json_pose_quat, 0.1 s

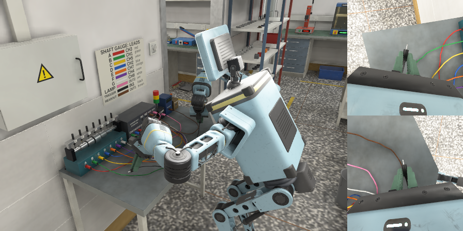R 385 -123 63, 16 -47 -87, -94 -34 1, 13. L 412 493 92, 19 46 -87, 92 -40 -1, 12. Base. Camera -272 1227 829, 48 -76 -44, -85 -52 -3
{"right": {"position": [0.385, -0.123, 0.063], "rotation": [0.151, 0.793, -0.552, 0.208], "gripper": 0.013}, "left": {"position": [0.412, 0.493, 0.092], "rotation": [0.146, -0.808, -0.530, -0.214], "gripper": 0.012}, "base": [0.000, 0.000, 0.000]}

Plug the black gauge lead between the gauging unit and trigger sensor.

{"right": {"position": [0.420, -0.131, 0.066], "rotation": [0.135, 0.829, -0.496, 0.220], "gripper": 0.000}, "left": {"position": [0.453, 0.465, 0.109], "rotation": [0.127, -0.846, -0.469, -0.222], "gripper": 0.000}}
